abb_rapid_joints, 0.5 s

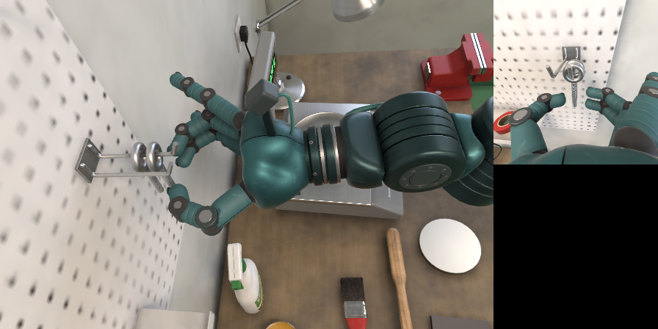R joints -5 17 55 0 24 90, 758 68 639, 99 9 -9, 9 -100 0, 29, tips 0 -25 128, 35 103 129, 12 23 131, -12 22 130, -35 103 129. Camera 609 268 985, 17 -52 -84, -99 -9 -14
MoveAbsJ [-5.2,16.7,54.7,-0.2,23.7,90.0], vmax, fine, tool0;
g_MoveTo 29.5;
Set_thumb [0.0,-24.9,128.2];
Set_index [34.5,103.0,128.8];
Set_middle [11.5,23.1,130.8];
Set_ring [-11.5,22.4,130.4];
Set_little [-34.5,102.6,129.3];

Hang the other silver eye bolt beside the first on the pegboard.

MoveAbsJ [-5.2,10.1,64.7,-0.2,20.3,90.0], vmax, fine, tool0;
g_MoveTo 29.9;
Set_thumb [0.0,-25.3,128.7];
Set_index [34.5,101.8,129.4];
Set_middle [11.5,23.5,130.7];
Set_ring [-11.5,22.5,130.3];
Set_little [-34.5,102.4,129.5];
